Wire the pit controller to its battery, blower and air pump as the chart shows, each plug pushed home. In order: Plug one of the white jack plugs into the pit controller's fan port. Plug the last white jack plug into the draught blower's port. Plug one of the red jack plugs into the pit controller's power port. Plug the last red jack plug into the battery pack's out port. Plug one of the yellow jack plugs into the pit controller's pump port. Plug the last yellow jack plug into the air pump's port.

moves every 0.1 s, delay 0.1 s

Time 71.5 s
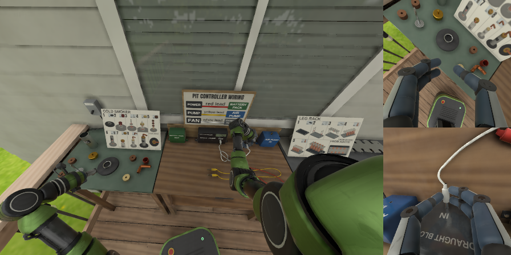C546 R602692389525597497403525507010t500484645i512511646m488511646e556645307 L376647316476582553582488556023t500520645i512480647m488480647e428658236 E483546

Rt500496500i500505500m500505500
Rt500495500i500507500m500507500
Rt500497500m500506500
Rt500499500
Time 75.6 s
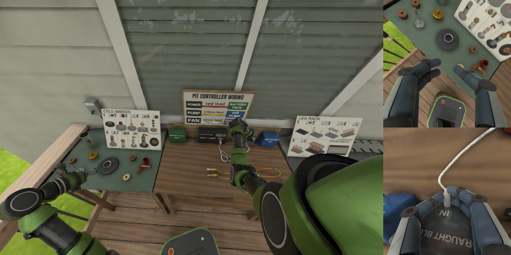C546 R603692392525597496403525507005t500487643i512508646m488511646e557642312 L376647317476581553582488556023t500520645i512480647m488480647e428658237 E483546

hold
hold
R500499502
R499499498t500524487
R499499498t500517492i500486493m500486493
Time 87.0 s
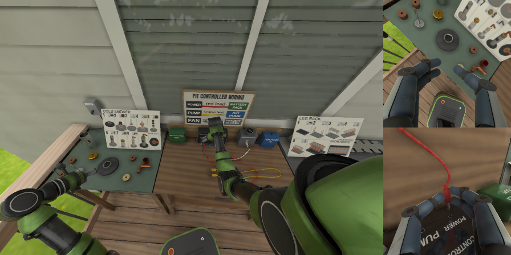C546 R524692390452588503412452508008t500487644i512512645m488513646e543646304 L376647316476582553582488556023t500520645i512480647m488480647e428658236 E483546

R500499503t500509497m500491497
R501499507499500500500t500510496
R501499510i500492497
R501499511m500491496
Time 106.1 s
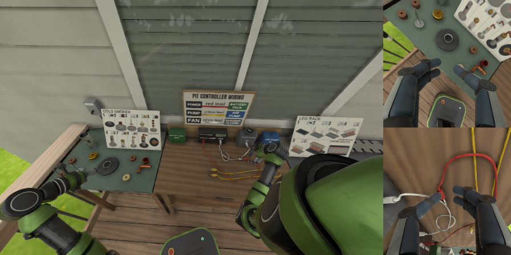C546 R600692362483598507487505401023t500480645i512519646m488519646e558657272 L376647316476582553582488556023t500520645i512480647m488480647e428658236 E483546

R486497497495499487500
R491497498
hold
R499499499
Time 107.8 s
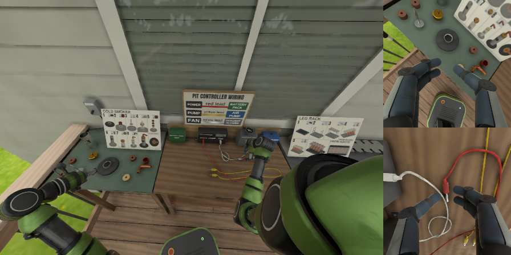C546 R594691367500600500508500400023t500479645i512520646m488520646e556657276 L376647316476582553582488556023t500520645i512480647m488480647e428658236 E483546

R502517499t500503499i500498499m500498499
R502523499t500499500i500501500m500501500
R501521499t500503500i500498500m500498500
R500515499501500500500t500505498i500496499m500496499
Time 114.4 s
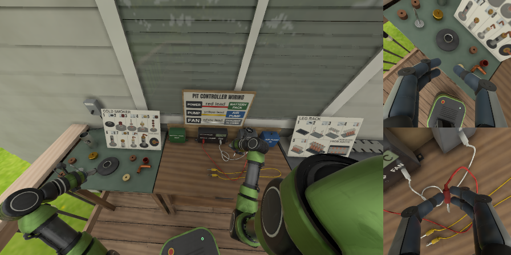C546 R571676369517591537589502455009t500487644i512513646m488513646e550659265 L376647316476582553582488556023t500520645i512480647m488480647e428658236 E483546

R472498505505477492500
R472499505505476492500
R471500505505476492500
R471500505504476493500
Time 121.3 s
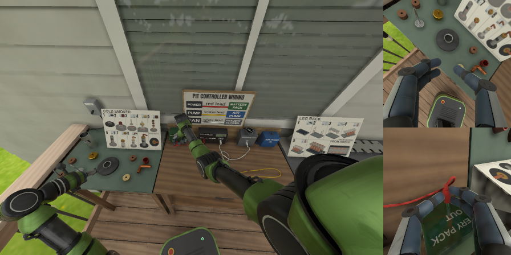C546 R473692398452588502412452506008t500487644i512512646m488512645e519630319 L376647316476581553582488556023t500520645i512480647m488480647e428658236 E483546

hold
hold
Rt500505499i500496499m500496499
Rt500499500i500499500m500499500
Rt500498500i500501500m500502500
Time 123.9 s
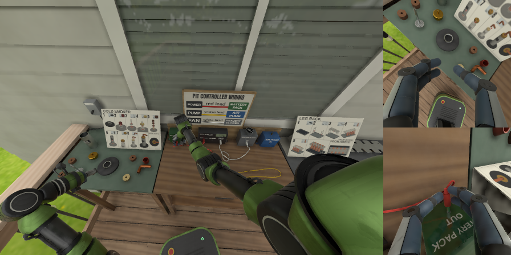C546 R472692396452588502412452506010t500484646i512509648m488514646e520632317 L376647316476582553582488556023t500520645i512480647m488480647e428658236 E483546

R501499501t500529484i500479488m500480491
R501499505t500530483i500476487m500479490
R501498509
R501498512t500528484
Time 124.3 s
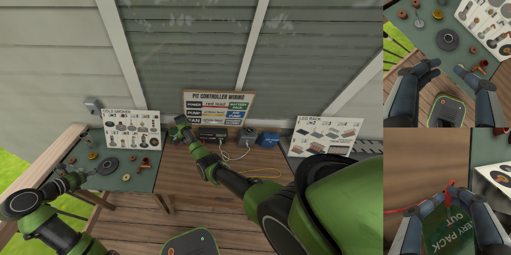C546 R472692397452588502412452506006t500488645i512509647m488512646e519631318 L376647316476582553582488556023t500520645i512480647m488480647e428658236 E483546

R501499511
hold
hold
R501498506
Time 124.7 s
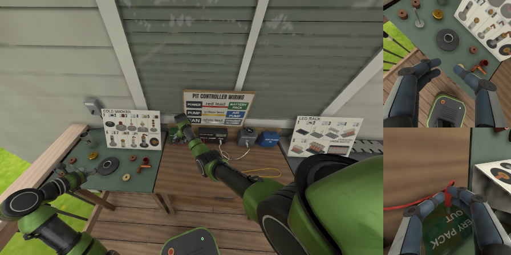C546 R472693399452588501412452506006t500488645i512509647m488512646e519629321 L376647316476581553582488556023t500520645i512480647m488480647e428658236 E483546

hold
hold
R501498509
R501499511
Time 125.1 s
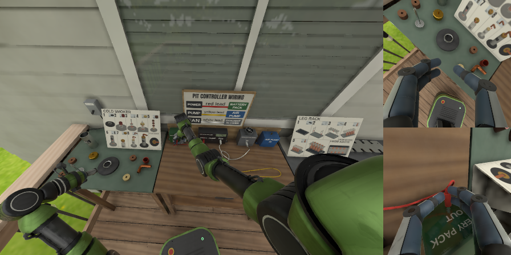C546 R473692399452588501412452506006t500488645i512509647m488512646e519629321 L376647317476581553582488556023t500520645i512480647m488480647e428658236 E483546

R502498514
R501498514
R501498511
R501498510
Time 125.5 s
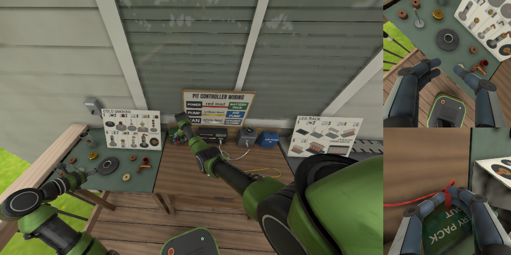C546 R473693402452588501412452506006t500488645i512509647m488512646e518626324 L376647317476581553582488556023t500520645i512480647m488480647e428658236 E483546

hold
hold
hold
R501498503
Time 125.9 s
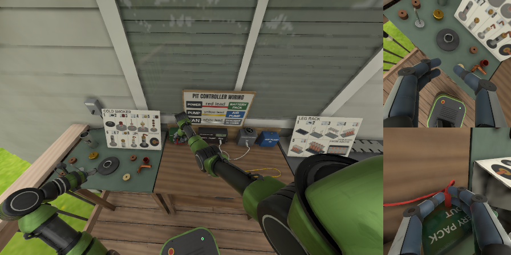C546 R473693402452588500412452506006t500488645i512509647m488512646e518625325 L376647317476581553582488556023t500520645i512480647m488480647e428658237 E483546

R501498498t500527484i500477487
R500499498t500520490i500484492m500486494
Rt500504497i500499497m500498498
Rt500492500i500510499m500506500
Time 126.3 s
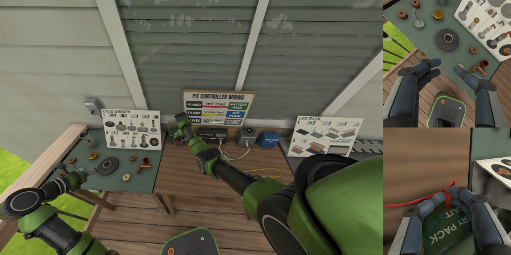C546 R473692401452588501412452506006t500488645i512509647m488513646e519627322 L376647316476582553582488556023t500520645i512480647m488480647e428658236 E483546

Rt500491501i500511500m500507501
Rt500490502i500511501m500507501
Rt500495501i500505501m500506501
Rt500499500m500502500
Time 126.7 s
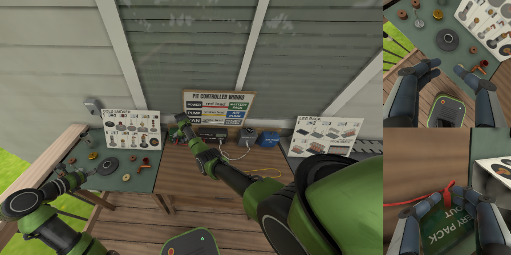C546 R473692401452588502412452506025t500478646i512521647m488520647e519628321 L376647316476582553582488556023t500520645i512480647m488480647e428658235 E483546

hold
Ri500499500m500499500
Rm500499500
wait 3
R501499498t500504500i500495500m500496500
Rt500505500m500495500
Ri500494500m500495500
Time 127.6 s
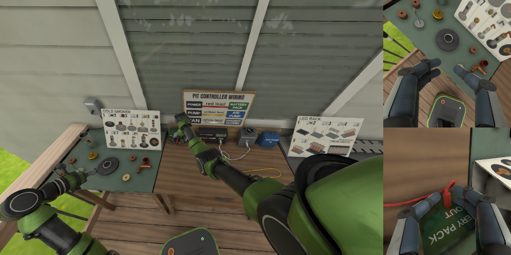C546 R473692401452588502412452506023t500479645i512519647m488520647e519628321 L376647316476582553582488556023t500520645i512480647m488480647e428658235 E483546

Rt500505500i500494500m500495500
Rt500505500i500494500m500495500
Rt500505500i500494500m500495500
Rt500499500i500494500m500497500
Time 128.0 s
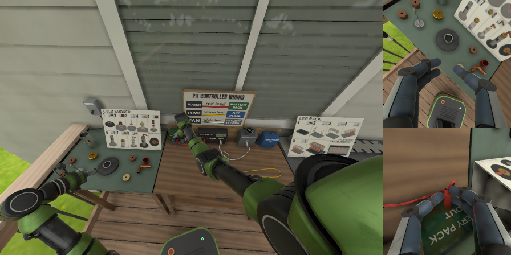C546 R473692400452588502412452506011t500485646i512512647m488514647e519628321 L376647316476582553582488556023t500520645i512480647m488480647e428658235 E483546

R501499499i500493499m500500499
Ri500492499m500500499
Ri500492499
Ri500492499
Rt500507497i500492496m500495498
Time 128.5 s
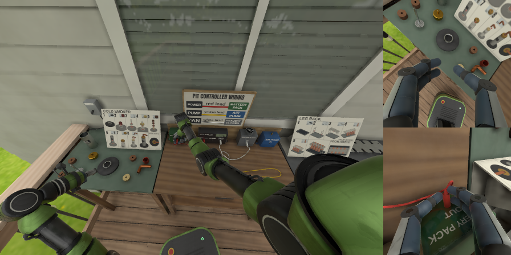C546 R473692400452588502412452506010t500483646i512508649m488513646e519628321 L376647316476582553582488556023t500520645i512480647m488480647e428658236 E483546

Rt500518492i500484492m500487495
Rt500528486i500477487m500480491
R502499500t500528485i500475486m500479490
R502499502
R502499505
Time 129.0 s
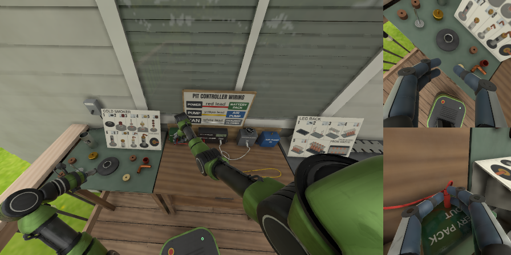C546 R473692400452588502412452506006t500486644i512507648m488511646e519628321 L376647316476582553582488556023t500520645i512480647m488480647e428658236 E483546

R502499508
R502499511
hold
hold
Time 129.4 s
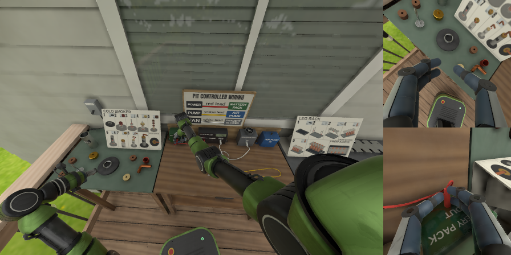C546 R473693402452588501412452506006t500486644i512507648m488511646e518626324 L376647317476581553582488556023t500520645i512480647m488480647e428658237 E483546

hold
hold
hold
hold
R502499503
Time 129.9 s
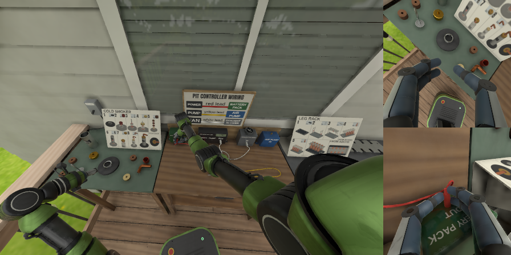C546 R473693402452588500412452506006t500487644i512507648m488511646e518625325 L376647317476581553582488556023t500520645i512480647m488480647e428658237 E483546

R501499497
R501499497t500519491i500484491m500486494
Rt500504498i500500497m500499499
Rt500494501i500511499m500508501
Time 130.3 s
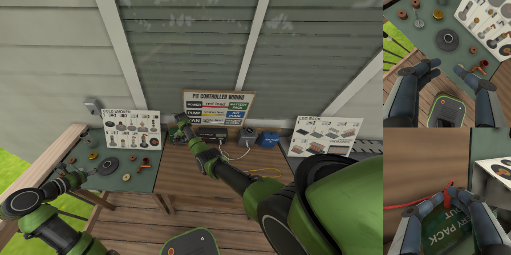C546 R473693400452588502412452506006t500486644i512508648m488512646e519627322 L376648316476582553582488556023t500520645i512480647m488480647e428658236 E483546

Rt500492501i500512499m500508501
Rt500491502i500512500m500508501
Rt500495501i500506500m500504500
Rt500499500i500502500m500501500
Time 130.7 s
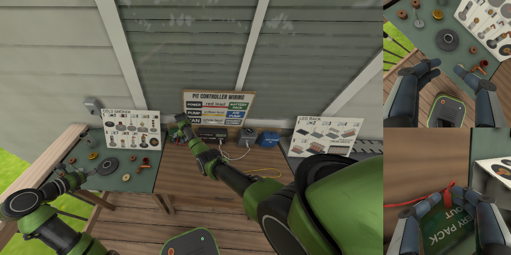C546 R473692400452588502412452506024t500479646i512520647m488520647e519628321 L376647316476582553582488556023t500520645i512480647m488480647e428658235 E483546

Ri500499500
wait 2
R505491494
R509483489
R513477483502498499500
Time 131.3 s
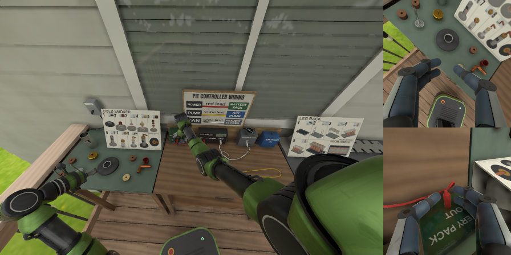C546 R473692400452588502412452506024t500479645i512520647m488520647e519629321 L376647316476582553582488556023t500520645i512480647m488480647e428658235 E483546

R514475480505495497500
R516474476509491494500
R518475473513489492500
R521478471515487491500
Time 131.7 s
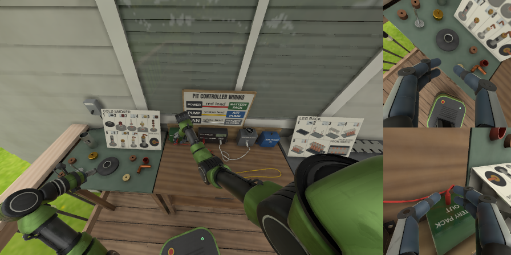C546 R478683393456589505410456498024t500479645i512520647m488520647e522639310 L376647316476582553582488556023t500520645i512480647m488480647e428658235 E483546

R524482471515485491500
R526488472515484490500
R528492473515484490500
R529496474514484490500
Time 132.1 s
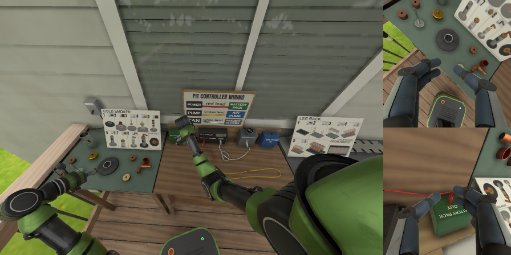C546 R485678384464592514408468476024t500479645i512520647m488520647e527648297 L376647316476582553582488556023t500520645i512480647m488480647e428658236 E483546

R530498474514483490500
R532501474513482490500
R533502474512482490500
R535503475510481490500
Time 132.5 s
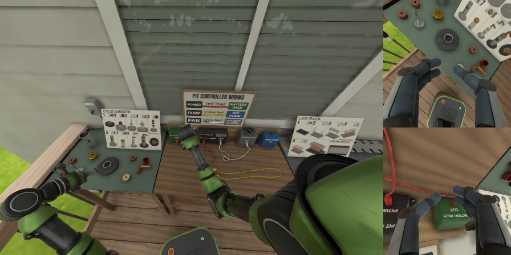C546 R494677377470593521412482457024t500479645i512520647m488520647e532653286 L376647316476582553582488556023t500520645i512480647m488480647e428658236 E483546

R536503475509480490500
R537504475507479490500
R538505475505479490500
R538506475502479490500
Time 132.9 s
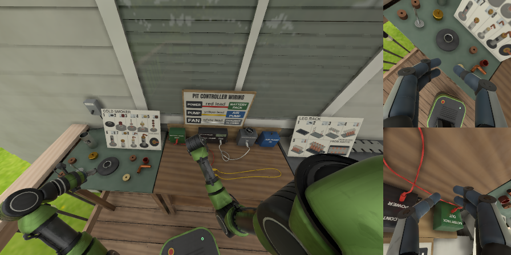C546 R505678369476594525422497437024t500479645i512520647m488520647e540658272 L376647316476582553582488556023t500520645i512480647m488480647e428658236 E483546

R538506476500479490500
R538506477499479490500
R537507478498479490500
R536508478496479490500
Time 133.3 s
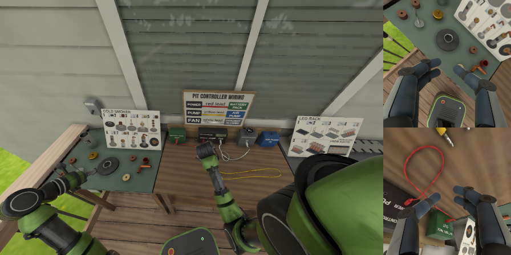C546 R517681361481596521440505420024t500479645i512520647m488520647e546659260 L376647316476582553582488556023t500520645i512480647m488480647e428658236 E483546

R534509479495479490500
R531510481495479490500
R528511483495479491500
R524512486494480491500
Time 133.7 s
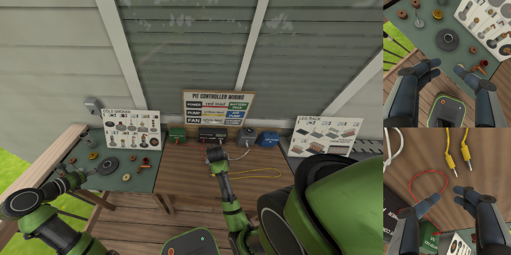C546 R528684354488599512462506408024t500479645i512520647m488520647e548659252 L376647316476582553582488556023t500520645i512480647m488480647e428658236 E483546

R520513488494481492500
R514513491495483493500
R509513494496486494500
R505510496497489495500
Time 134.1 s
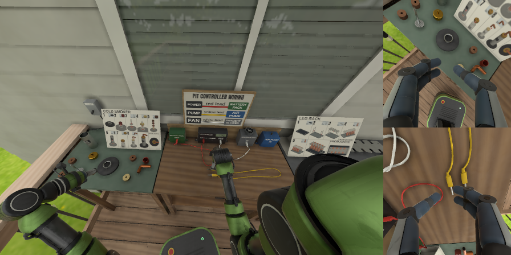C546 R535688350495600503483503401024t500479645i512520647m488520647e548659249 L376647316476582553582488556023t500520645i512480647m488480647e428658236 E483546

R503508498498492496500
hold
hold
R501500499
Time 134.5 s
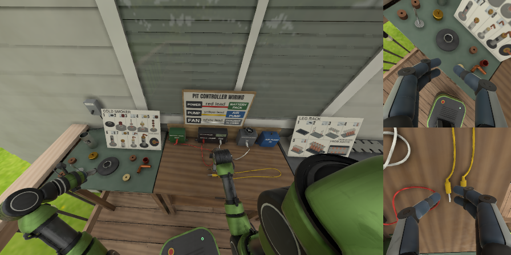C546 R537691349500600500494500400024t500479645i512520647m488520647e548659249 L376647316476582553582488556023t500520645i512480647m488480647e428658236 E483546

hold
hold
R500508498500499500500t500502500i500498500m500498500
R499516497t500505499i500496499m500496499
R499522496500499501500t500501500i500499500m500498500
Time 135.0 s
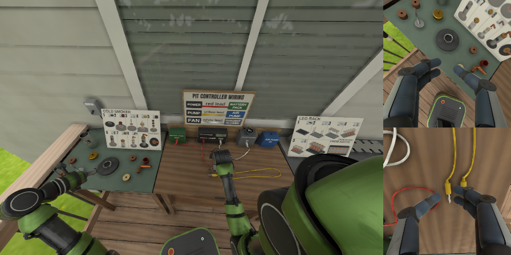C546 R537692349500600500495500400022t500480645i512519647m488519647e548659249 L376647316476582553582488556023t500520645i512480647m488480647e428658236 E483546

R499521497500499501500m500501500
R500519498m500501500
R500516499m500501500
R500511499
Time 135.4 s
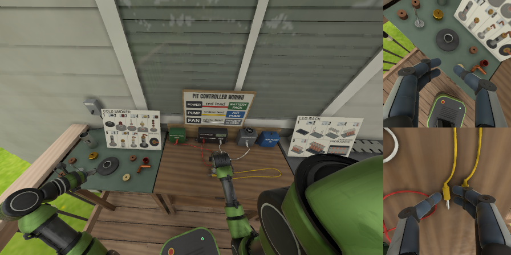C546 R536699348500600500496500400021t500480645i512518646m488519646e548659247 L376647316476582553582488556023t500520645i512480647m488480647e428658236 E483546

hold
hold
Rt500503500i500496500m500496500
Rt500504500i500495500
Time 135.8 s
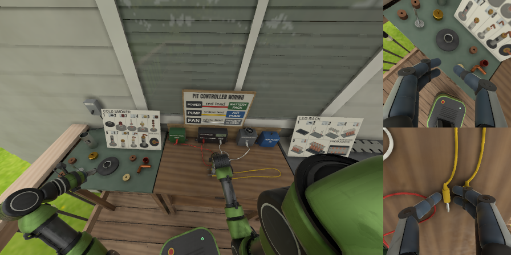C546 R536701348500600500496500400021t500480645i512518646m488519646e548659246 L376647316476581553582488556023t500520645i512480647m488480647e428658236 E483546

Rm500496500
Rt500504500i500495500m500495500
Rt500504500i500495500
Rt500504500m500495500
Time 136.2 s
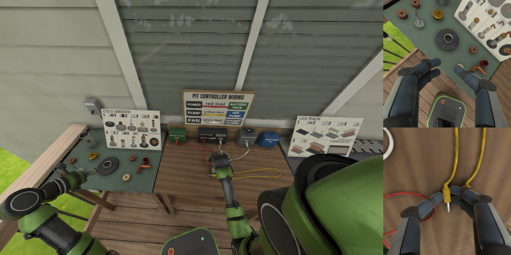C546 R536701348500600500496500400012t500484645i512513647m488514646e548659246 L376647316476582553582488556023t500520645i512480647m488480647e428658236 E483546

R501500499t500501500i500499500m500499500
R501493499t500503499i500497499m500497499
R501484499t500507497i500495498m500495498
R501475499t500508496i500494497m500494497
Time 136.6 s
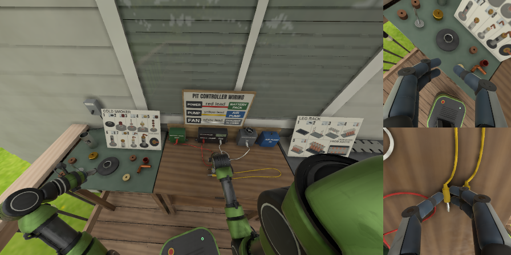C546 R536700348500600500496500400010t500485646i512512647m488513647e548659246 L376647316476582553582488556023t500520645i512480647m488480647e428658236 E483546

R501473499
R500480499t500508497i500493497m500493497
Rm500493498
hold
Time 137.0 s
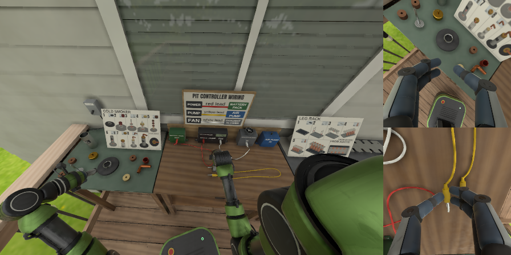C546 R536693348500600500496500400009t500486644i512512646m488512646e548659248 L376647316476582553582488556023t500520645i512480647m488480647e428658236 E483546

hold
hold
R501495500502504501500
R501491501503508502500
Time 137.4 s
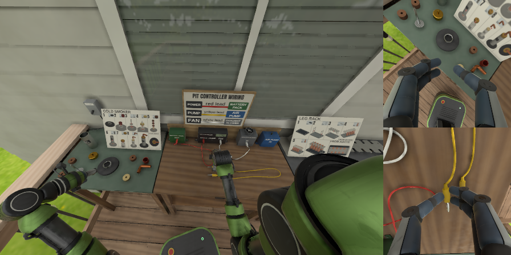C546 R536692348500600500496500400009t500486645i512512646m488512647e548659248 L376647316476582553582488556023t500520645i512480647m488480647e428658236 E483546

R501486503506513503500
R501484505508517504500
R500483509509520505500
R500484512509522506500t500507498i500494498
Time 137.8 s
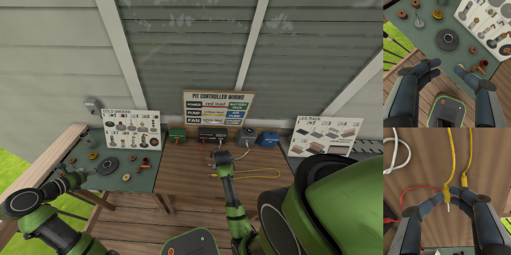C546 R536687350496600508478507403009t500486645i512512646m488512647e548659247 L376647316476582553582488556023t500520645i512480647m488480647e428658236 E483546

R501486515509522506500
R501488517509523506500
R501490519509523506500m500494498
R501491520508523506500
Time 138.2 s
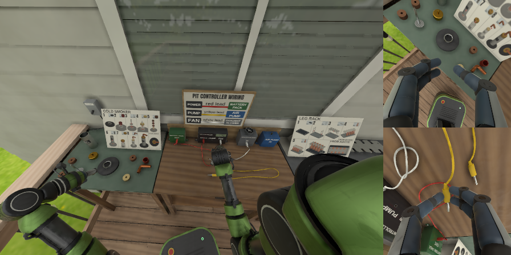C546 R536684355493598518456514411009t500486645i512512646m488512647e548659249 L376647316476582553582488556023t500520645i512480647m488480647e428658236 E483546

R501492521507523506500
R501492522505523506500
R501494522503524506500
R501494523501524506500
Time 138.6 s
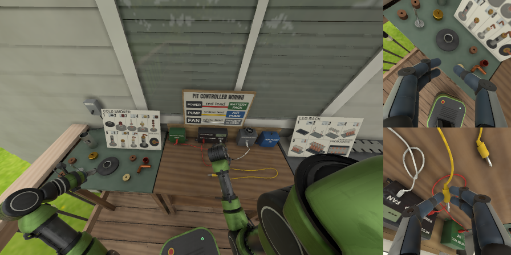C546 R536681362493596528434516427009t500486645i512512646m488512647e547659254 L376647316476582553582488556023t500520645i512480647m488480647e428658236 E483546

R502496523499524506500
R502497523496524506500
R502499523494523505500
R502500523492523505500
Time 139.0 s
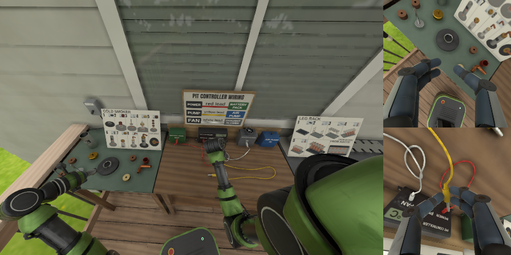C546 R537680370494596528415510448009t500486645i512512646m488512647e545659265 L376647316476582553582488556023t500520645i512480647m488480647e428658236 E483546

R502503523491522505500
R503506523490522505500
R503510523488522505500
R503514523488521505500
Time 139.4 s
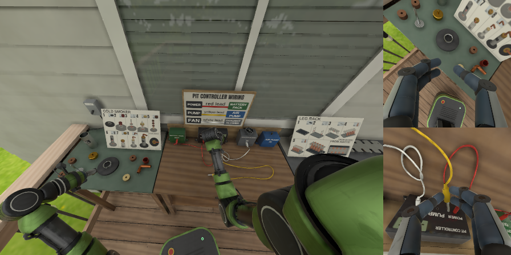C546 R538682379494598518404499473009t500486645i512512646m488512647e541655284 L376647316476582553582488556023t500520645i512480647m488480647e428658236 E483546

R503516523488520505500
R503518522489519505500
R502515520490517504500
R502513516491514503500
